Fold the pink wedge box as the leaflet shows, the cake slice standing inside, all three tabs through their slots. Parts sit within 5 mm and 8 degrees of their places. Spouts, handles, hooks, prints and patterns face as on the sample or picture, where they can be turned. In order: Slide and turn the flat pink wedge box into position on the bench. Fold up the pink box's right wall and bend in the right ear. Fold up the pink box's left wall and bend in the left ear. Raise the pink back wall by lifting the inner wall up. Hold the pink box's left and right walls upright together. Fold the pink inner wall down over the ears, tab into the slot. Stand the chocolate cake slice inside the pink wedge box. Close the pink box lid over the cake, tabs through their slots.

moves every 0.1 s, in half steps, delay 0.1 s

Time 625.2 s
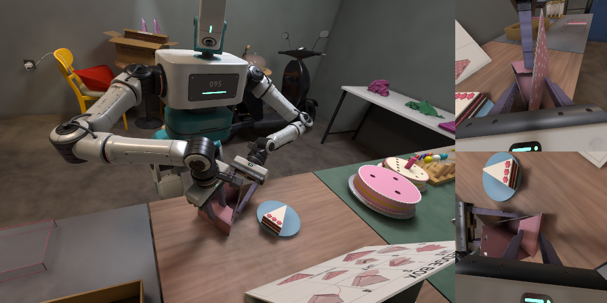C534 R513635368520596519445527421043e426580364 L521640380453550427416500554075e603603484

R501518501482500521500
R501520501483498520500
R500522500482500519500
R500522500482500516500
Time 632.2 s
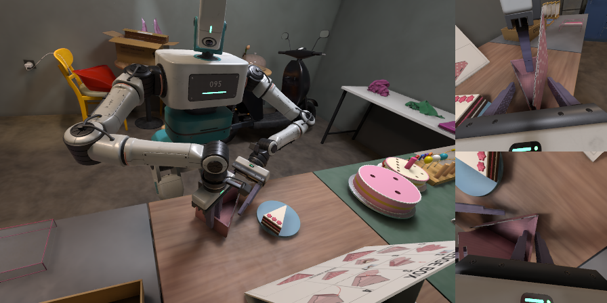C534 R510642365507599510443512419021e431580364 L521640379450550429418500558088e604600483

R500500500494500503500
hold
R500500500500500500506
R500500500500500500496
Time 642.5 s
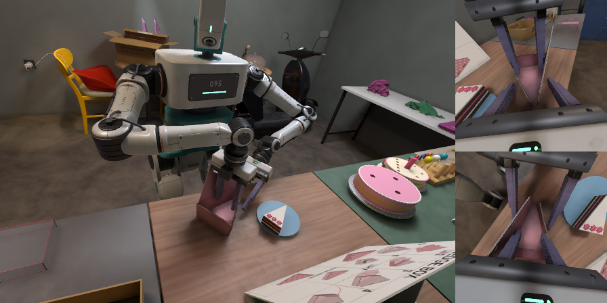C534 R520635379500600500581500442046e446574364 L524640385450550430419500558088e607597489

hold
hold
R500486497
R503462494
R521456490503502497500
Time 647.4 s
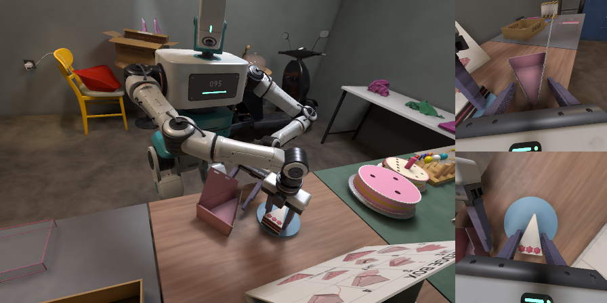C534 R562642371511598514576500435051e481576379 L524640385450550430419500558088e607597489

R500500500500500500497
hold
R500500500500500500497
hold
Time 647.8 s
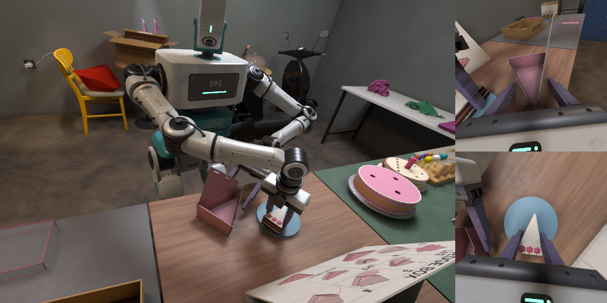C534 R562642371511598514576500435049e481576379 L524640385450550430419500558088e607597489

R500500500500500500497
hold
hold
hold
R500484500
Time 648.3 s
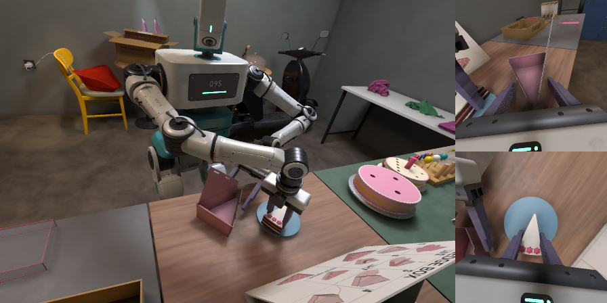C534 R562642371511598514576500435043e481576379 L524640385450550430419500558088e607597489

R500468500
R499452501
R492444503
R472444503500498503500
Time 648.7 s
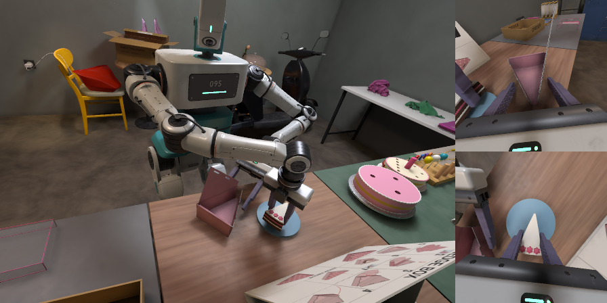C534 R562635371512598514576500435043e481573378 L524640385450550430419500558088e607597489

R451450505501496504500
R438458506504494504500
R429466509506492506500
R425476510504492507500
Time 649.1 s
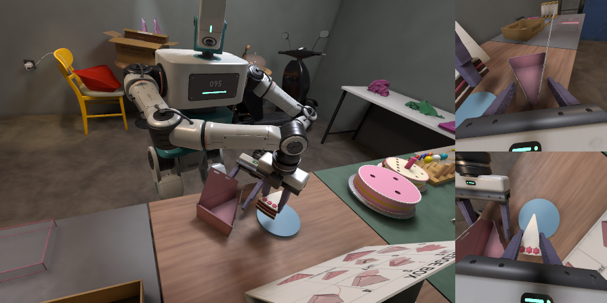C534 R552624372509598515578502438043e473569372 L524640385450550430419500558088e607597489

R422486510504492507500
R422502510506494506500
R424516509506494506500
R427524509504492507500
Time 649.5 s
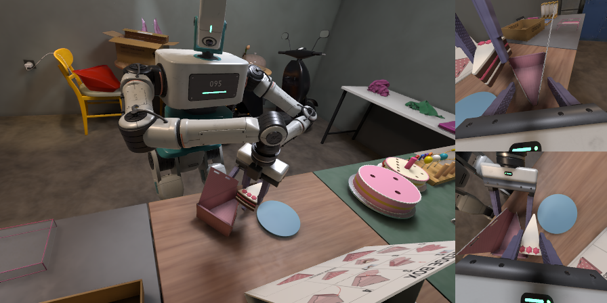C534 R536621374505598518581507442043e459569366 L524640385450550430419500558088e607596489

R432526509504494507500
R451520507504496504500
R468514504
R484506502501498501500
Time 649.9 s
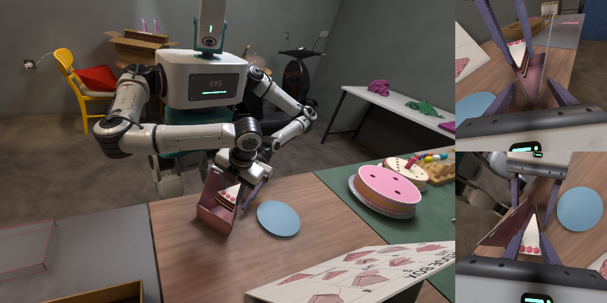C534 R521626376500598521583511446043e447573364 L524640385450550430419500558088e607596489

R496502501
hold
hold
R500516500
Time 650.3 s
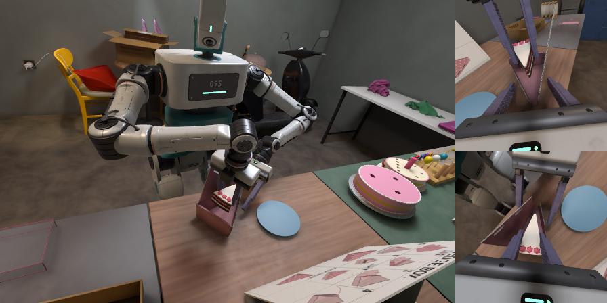C534 R519627377500598521584512447043e445574364 L525640385450550430419500558088e607597489

R500532500
R500544500
R500548500497500497500
R500546500496500493500
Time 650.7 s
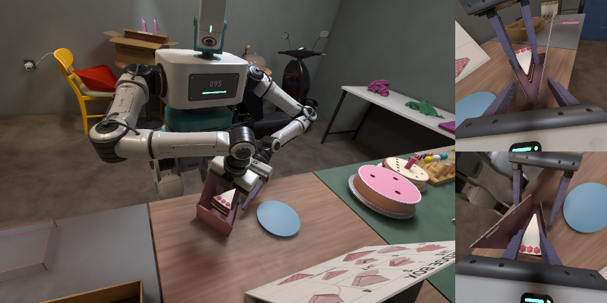C534 R519633377499598521584512447043e445577364 L524640385450550430419500558088e607597489

R499536501494502492500
R499528501494502492500
R500522500496500493500
R500514500499500496500
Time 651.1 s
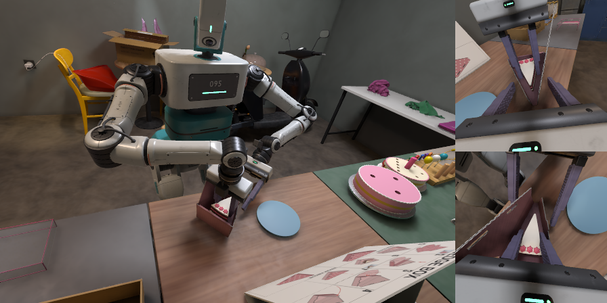C534 R519642377505598517584505446043e441581364 L524640385450550430419500558088e607597489

R500504500
hold
hold
R500500500500500500505
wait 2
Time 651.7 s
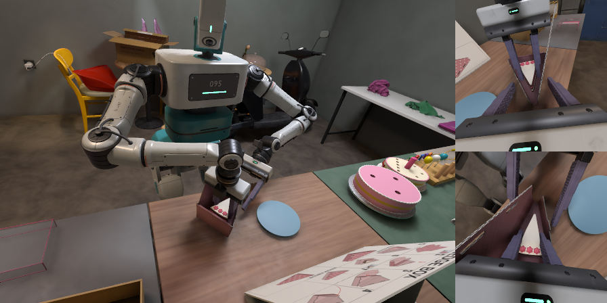C534 R519644377507598517584503446043e439582364 L524640385450550430419500558088e607597489

hold
R500492500501500501500
R500480500503500506500
R501464499504500507500
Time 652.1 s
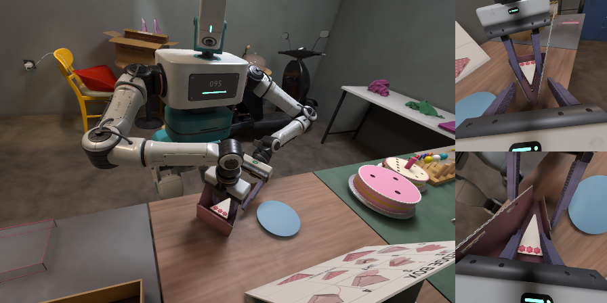C534 R519643377506598518584505446048e441581364 L524640385450550430419500558088e607597489

R504450499506498508500
R494442489503504506500
R479438470500514500500
R460440458499522496500 L500500500
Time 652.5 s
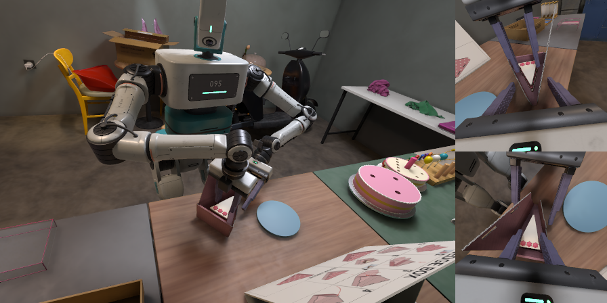C534 R519633376501598520583510445048e443577364 L525640385450550430419500558088e607597489

R444448451496528493500
R436454451496530490500
R432456458499530490500
R442464468499524493500
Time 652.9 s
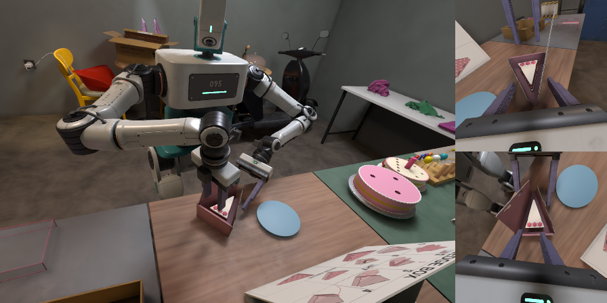C534 R505620365512598516569503427048e422571364 L525640385450550430419500558088e607596489

R462476479499516496500
R480488489500510497500
R491496494
R499500499
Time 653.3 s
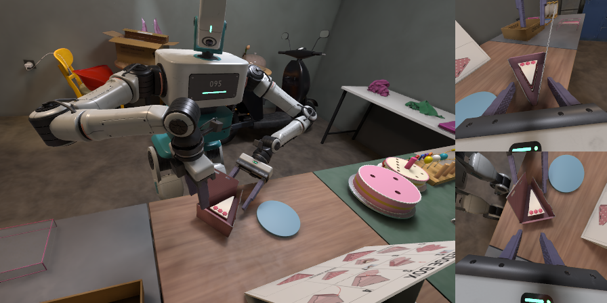C534 R498615361518597514560500420048e415570365 L525640385450550430419500558088e607596489

hold
hold
hold
R497504517499500496460 L500500500500500500497
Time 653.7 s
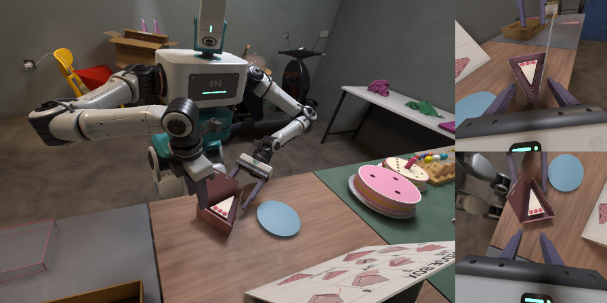C534 R498615361518597514560501420048e415570365 L525640385450550430419500558088e607596489

R493506538496500490460
R488510564493502484460
R487514585493502479460 L499500499
R492516593493502476475 L491500486500498500500
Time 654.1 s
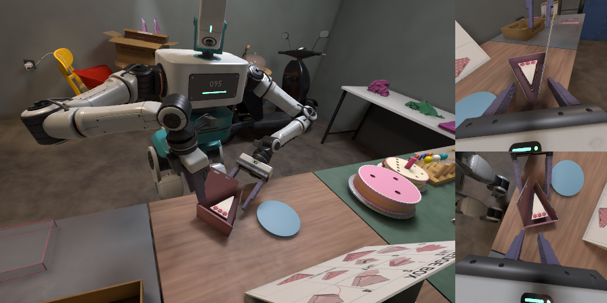C534 R496617371526596509559492420014e404572369 L525640385450550430419500558085e607597489

R505514592493502479500 L484500476500494500500
R535508573496502487500e513504493 L484500476500494500500
R563504553499500493500 L489500480500494500500
R575502538 L496500487
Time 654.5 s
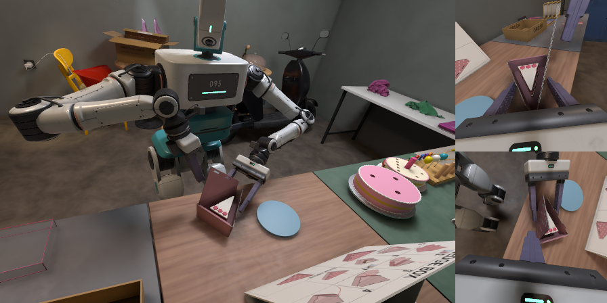C534 R499619388538592504556480419000e401573371 L522640382452550428417500556085e605600486

R574500525
R559496500499500499500
R546494476496502496500
R535498464493502493500
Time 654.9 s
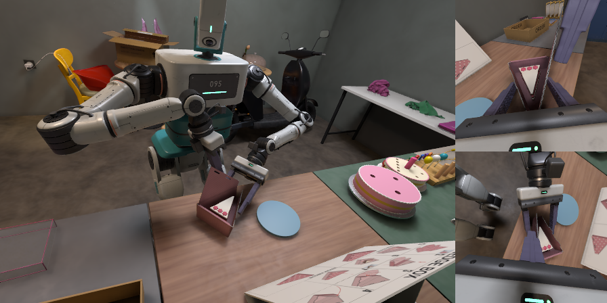C534 R514619392539592503556479420000e419575365 L521640380453550427416500554085e603602484

R534506463491502492500
R534514463491502492500
R529522464490502490500
R525530469489502492500
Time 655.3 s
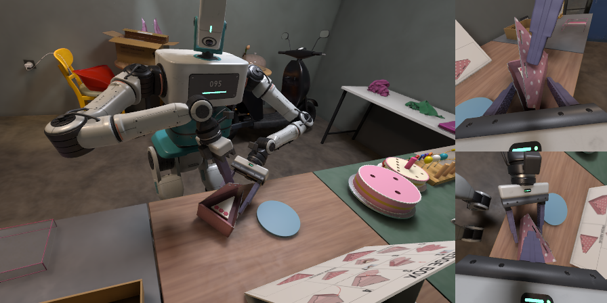C534 R523621383545589496553470420000e422577365 L521640380453550427416500554085e603602484

R518536473490502493500
R511536483
R504530490
R503516494499500499500
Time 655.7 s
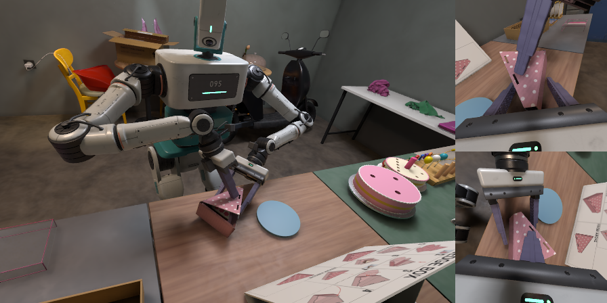C534 R526628379548587491551464422000e422581365 L521640380453550427416500554085e603602484

R500506497
hold
hold
R496504499 L496500499500496500500
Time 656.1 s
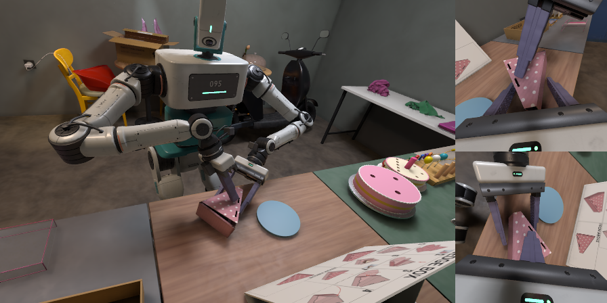C534 R526629378549587491551463422000e421582366 L521640380453550427416500554085e603602484

R492504500 L496500499500492500500
R489504500 L496500499
R492504500 L499502499
hold
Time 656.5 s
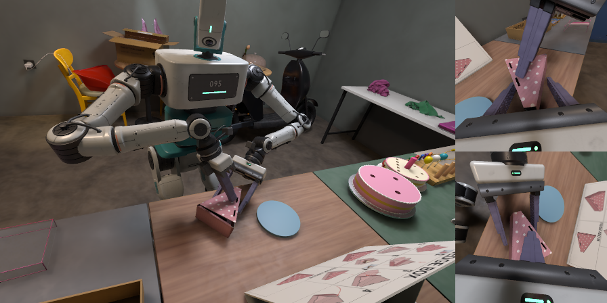C534 R525630378549587491551463422000e420582366 L520640380456550426414500551085e602605485

L500500500
hold
hold
L497500500500500500497
hold
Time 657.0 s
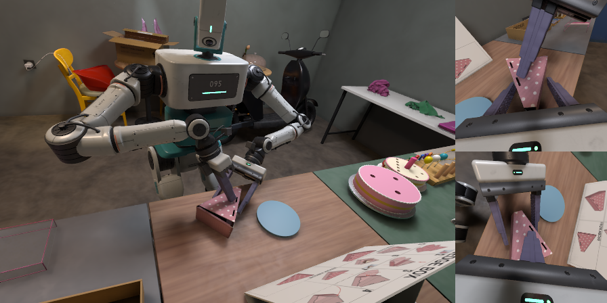C534 R524630379549587491551463422000e419582366 L520640380456550426414500551085e602605484

hold
L499500501
L499500501500500500497
R500500500
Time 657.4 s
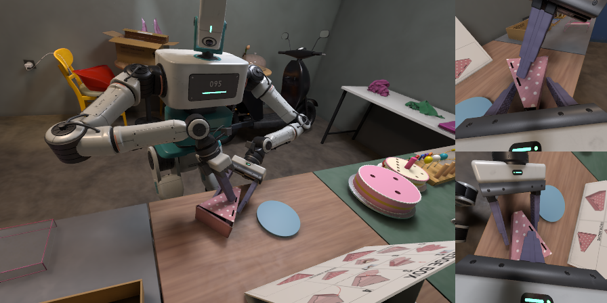C534 R524630379549587491551463422000e419582366 L520640380456550425414500551079e601605485

L497500500500500500497
hold
L499500501501500501497
hold
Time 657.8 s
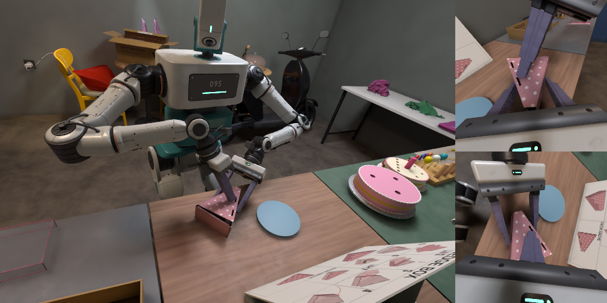C534 R524630378549587491551463422000e419582366 L520640380456550425414500551074e601606485

L500502500500502500497
hold
L500502500500500500497
L500500500
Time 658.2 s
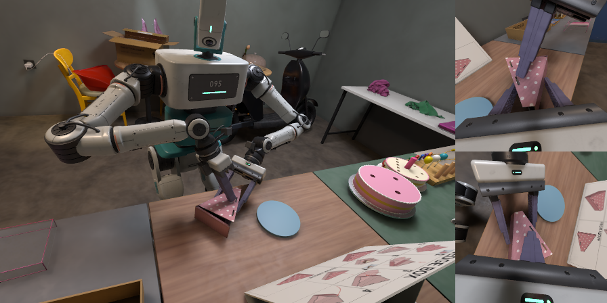C534 R524630378549587491551463422000e419582366 L520640380455550426414500551070e602605485

L500500500500500500497
R499504501
R499508501
R499510501
R499514501
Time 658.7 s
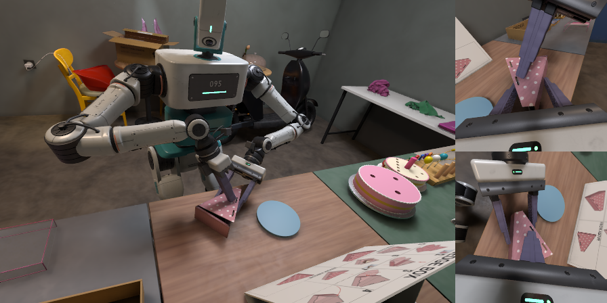C534 R524630378549587490550463422000e419582366 L520640380456550426414500551070e601605485

R499518501
R499518501
R499518501
R499520501
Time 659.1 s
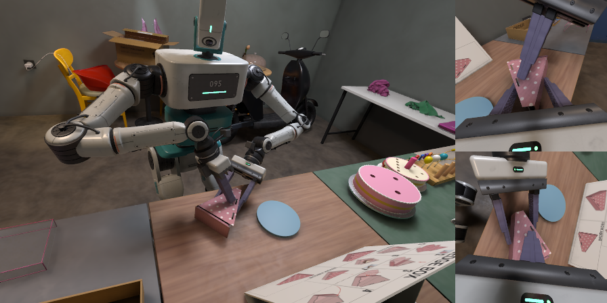C534 R524631379549586490550462422000e419583366 L520640380456550426414500551070e601605485

hold
hold
hold
R499500501 L499500499500500500526
R499482501e503482494
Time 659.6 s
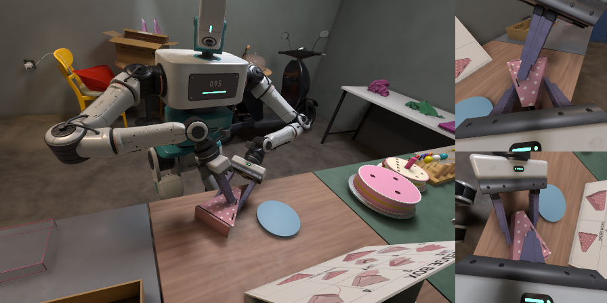C534 R524632379549586490550462422000e418583367 L520640380456550426414500551069e601605485

R499468501
R500464500
R500480500
R500494500
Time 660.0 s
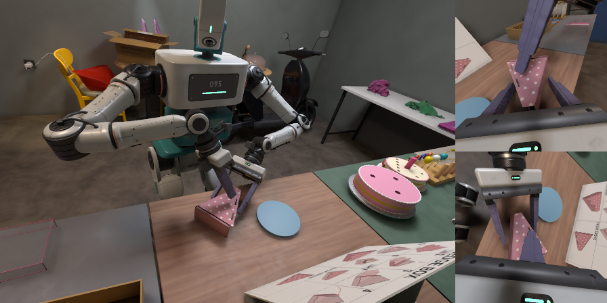C534 R524625379549587491551463422000e419579365 L520640380455550426414500551095e601606485

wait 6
R500502500
hold
hold
hold
R489490494500500500540 L507492513
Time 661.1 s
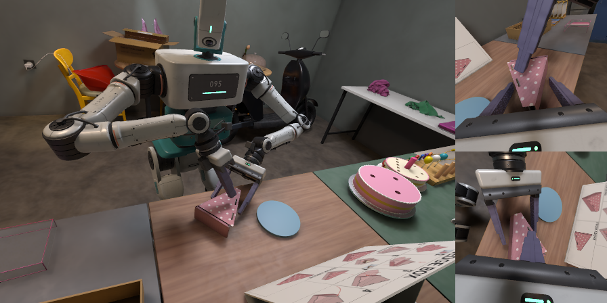C534 R524625379549587491551463422000e419579365 L520640380456550426414500551095e601606485

R474478489500500500540 L516484527
R456462482500500500540 L523474539
R440452475500500500540 L529466548e530462546
R435448472500500500535 L530456552
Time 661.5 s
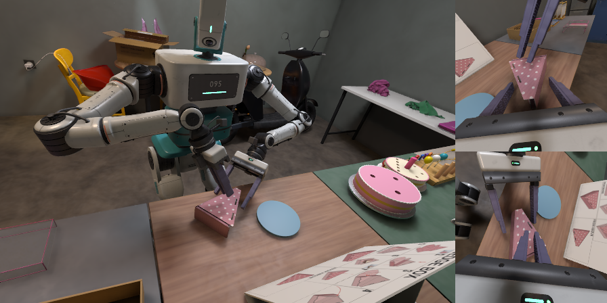C534 R518621376549587491551463422025e413576367 L523637385456550426414500551095e604603490

R440452475 L529448551
R457464481 L526440545
R474480489 L522438538
R489490494 L516452527
